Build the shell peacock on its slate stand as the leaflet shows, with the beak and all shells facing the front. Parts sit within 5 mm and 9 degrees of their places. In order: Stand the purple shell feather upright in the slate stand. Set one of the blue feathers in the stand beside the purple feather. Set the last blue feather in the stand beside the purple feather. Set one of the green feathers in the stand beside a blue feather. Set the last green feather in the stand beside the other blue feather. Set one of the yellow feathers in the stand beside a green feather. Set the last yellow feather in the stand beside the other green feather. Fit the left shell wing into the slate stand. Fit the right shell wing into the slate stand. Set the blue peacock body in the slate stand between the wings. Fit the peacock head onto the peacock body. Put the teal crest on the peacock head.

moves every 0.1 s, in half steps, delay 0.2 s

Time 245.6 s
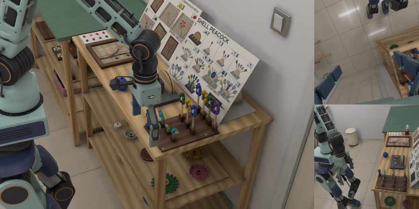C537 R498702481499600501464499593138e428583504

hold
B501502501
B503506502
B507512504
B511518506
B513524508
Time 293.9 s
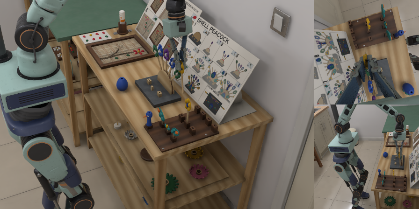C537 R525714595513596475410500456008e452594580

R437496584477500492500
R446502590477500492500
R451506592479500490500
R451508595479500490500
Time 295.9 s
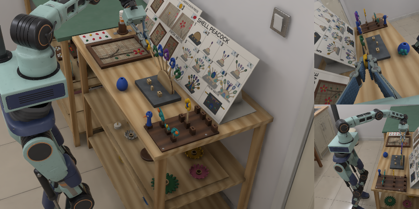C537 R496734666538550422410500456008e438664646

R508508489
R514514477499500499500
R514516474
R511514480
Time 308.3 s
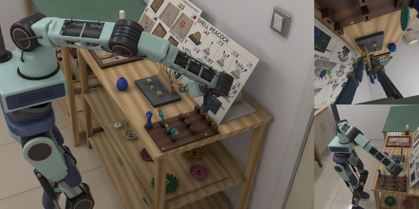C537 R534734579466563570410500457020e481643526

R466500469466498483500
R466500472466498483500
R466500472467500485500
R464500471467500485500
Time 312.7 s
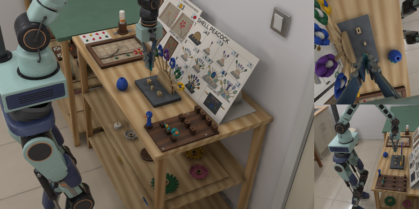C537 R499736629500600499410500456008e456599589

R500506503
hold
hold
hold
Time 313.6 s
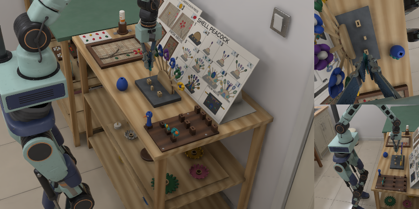C537 R498741631500600498411499455008e458603593

R500514500
R500516500
R500520500
R501520499
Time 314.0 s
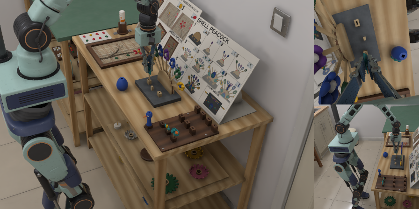C537 R498744631501600498410500455008e460605594

R500518500
R500510500
hold
hold
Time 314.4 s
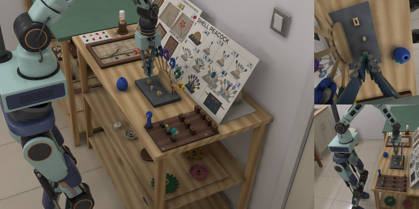C537 R498748631500600498411499455008e461607595

R500500500500500500512
hold
hold
hold
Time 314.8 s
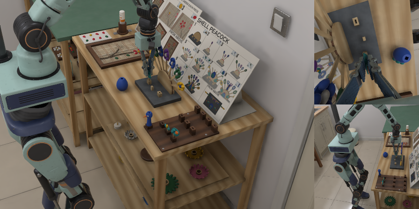C537 R498748631500600498411500455015e461607595

R500494500
R500470500
R500444494
R501440467
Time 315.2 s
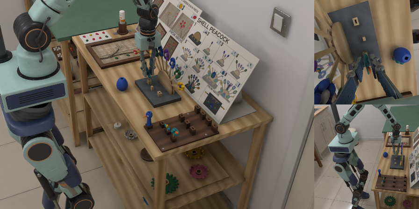C537 R498747631500600498411499455020e460605594

R506452436
R510472412501500501500
R513486401
R517494397501500501500
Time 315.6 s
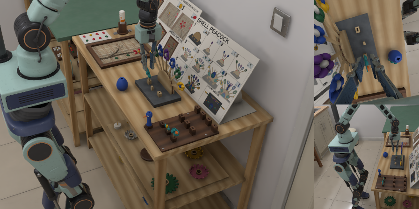C537 R499736622501600498411500455020e455597584

R522496398501500501500
R527498401501500501500
R530500401e507500453
R530504401
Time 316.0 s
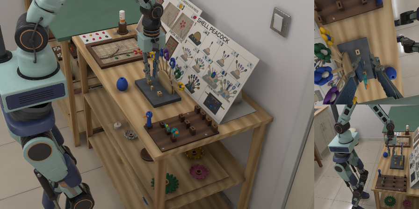C537 R503734600500600500411500455020e456595570

R532504402501502501500
R533502401
R533500401
R532502402500500500500
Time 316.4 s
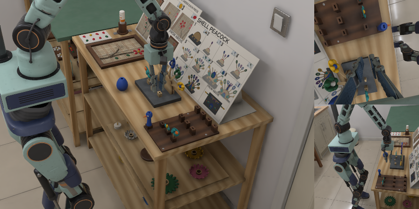C537 R510735578499600502410500456020e458596559

R530502404501500501500
R533502401
R532506405
R527520415500500500500
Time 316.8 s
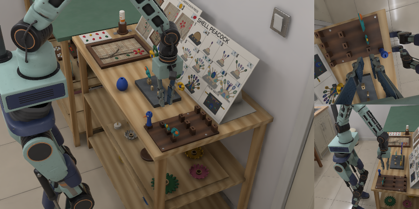C537 R517735556499600503410500456020e460600546

R523540425
R514558455
R506566486
R501552501
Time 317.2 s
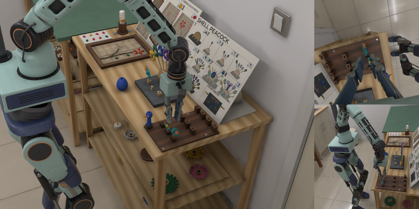C537 R523741538498600504410500456020e465608537

R500530503
R499510499500500500500
hold
hold
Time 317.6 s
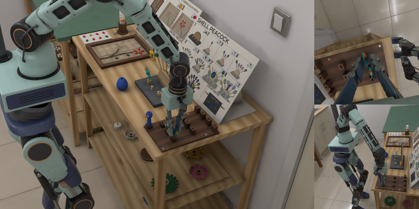C537 R523751538498600504410500456020e469612537

hold
R501500501500500500480
hold
hold
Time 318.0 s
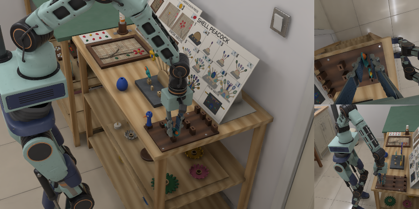C537 R523751538498600504410500456018e469612537

hold
hold
hold
R497492500
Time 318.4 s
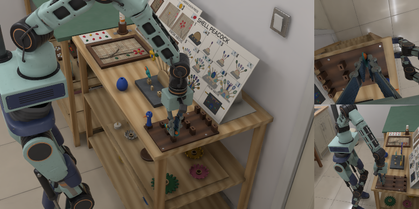C537 R524751538498600504410500456008e469612537

R497476500
R497462500
R499454499
R497456511
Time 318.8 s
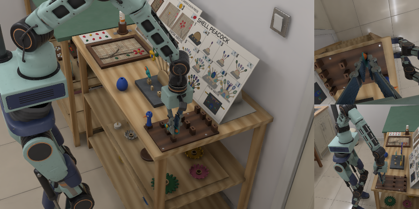C537 R523746538499600504410501456008e466609537

R493464535500500500500
R489476562
R484486585497500500500
R481494596
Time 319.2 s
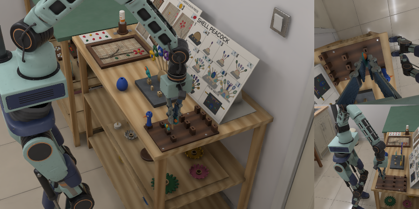C537 R522738545499600504410501456008e463603541

R480496601
R480496601500500500500
R480496601
R480496601500500500500
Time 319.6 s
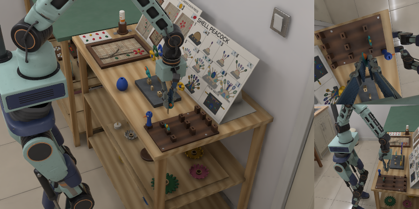C537 R517737567499600502410500456008e462600554

R480496603
R481494602499500499500
R481494599e491496564
R484500588
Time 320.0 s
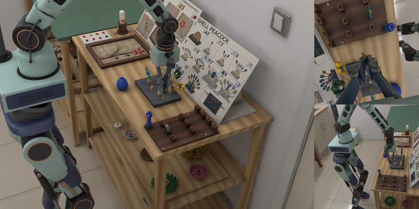C537 R513736589499600501410499456008e461598567

R491508569
R498510542501500499500
R500508517
hold
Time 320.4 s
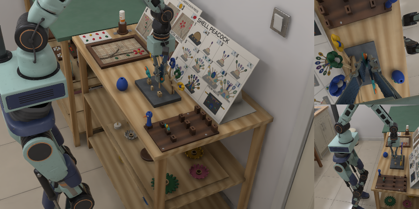C537 R510737605500600500410500456008e461600576

R499502499
hold
R500500500
hold
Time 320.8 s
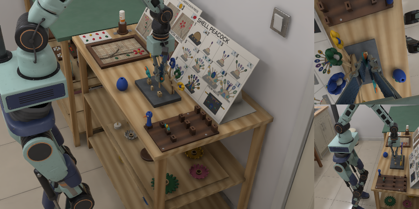C537 R510738605500600501410500456008e461600576

R503508500499500501500
R503518503497500503500
R503524503
R503522500
R500518500
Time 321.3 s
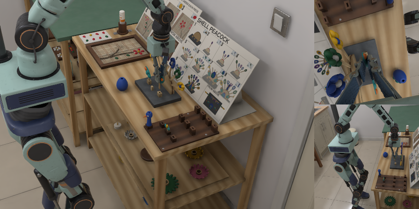C537 R511740605499600499410498456008e463602578

R500512500
R499514501
R499518501
R500520500
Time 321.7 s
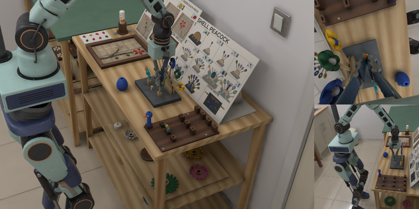C537 R511744605499600499410499456008e465604578

R500520500
R500514500
hold
hold
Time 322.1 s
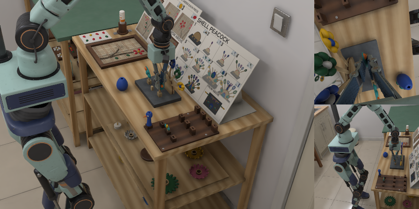C537 R511748605499600499410498456008e467606579

R500502500500500500512
hold
hold
hold
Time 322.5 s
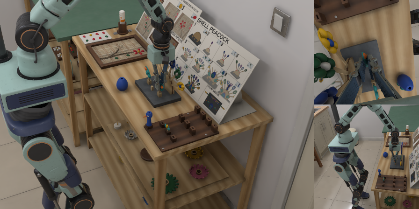C537 R511749605499600499410499456018e467607579

R501494499
R501468499
R496442501500504500525
R473440507500514500500
